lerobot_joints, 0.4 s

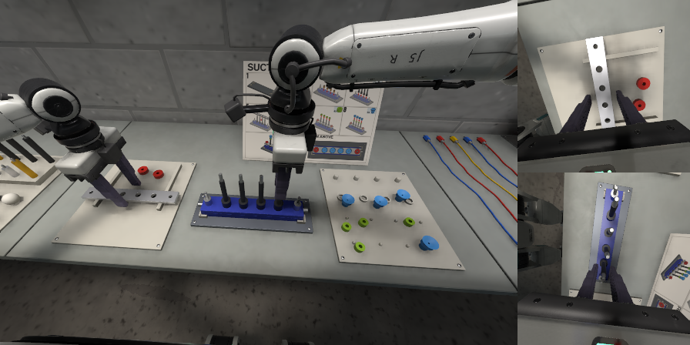R joints 111 17 -102 99 -71 82 -12, 414 -28 109, 0 0 -100, 100 -1 0, 27. L joints 81 70 -81 103 87 -91 -57, 437 376 32, 0 0 -100, 100 -1 0, 60. Torso joints 335. Base. Head 3 47. Camera 149 5 445, 68 4 -74, 6 -100 0
{"right_j1.pos": 111.1, "right_j2.pos": 17.3, "right_j3.pos": -102.4, "right_j4.pos": 98.8, "right_j5.pos": -70.8, "right_j6.pos": 81.7, "right_j7.pos": -11.8, "right_grip.pos": 21, "left_j1.pos": 80.9, "left_j2.pos": 69.6, "left_j3.pos": -80.8, "left_j4.pos": 103.3, "left_j5.pos": 87.0, "left_j6.pos": -91.4, "left_j7.pos": -57.2, "left_grip.pos": 47, "t1.pos": 334.8, "forward.pos": 0.0, "left.pos": 0.0, "turn_left.pos": 0.0, "pan.pos": 3.4, "tilt.pos": 47.3}

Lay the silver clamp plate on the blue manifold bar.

{"right_j1.pos": 111.1, "right_j2.pos": 17.3, "right_j3.pos": -102.4, "right_j4.pos": 98.8, "right_j5.pos": -70.8, "right_j6.pos": 81.7, "right_j7.pos": -11.8, "right_grip.pos": 24, "left_j1.pos": 79.1, "left_j2.pos": 69.6, "left_j3.pos": -81.4, "left_j4.pos": 103.2, "left_j5.pos": 85.9, "left_j6.pos": -89.2, "left_j7.pos": -57.3, "left_grip.pos": 16, "t1.pos": 334.8, "forward.pos": 0.0, "left.pos": 0.0, "turn_left.pos": 0.0, "pan.pos": 3.4, "tilt.pos": 47.3}
